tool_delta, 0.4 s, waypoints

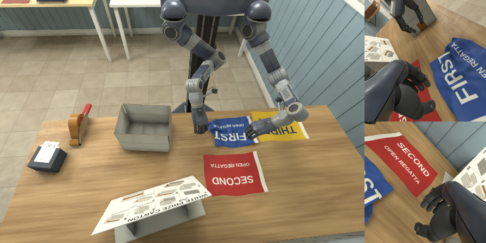R 128 812 490, 0 100 0, 31 0 -95, 31, tips 15 24 124, 21 70 125, 4 70 126, -12 70 122, -28 73 110. L 403 806 453, 0 100 0, 100 0 6, 27, tips 15 -26 124, 21 -68 126, 4 -68 125, -12 -68 122, -28 -70 109. Base. Camera 1745, 3 84 54, 100 -3 0

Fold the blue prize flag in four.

R517461545494490484500t500500499i500501500m500500500r500500500l500500500 L500500500500500500501t500500500i500500500m500500500r500500500l500500500 B500500500
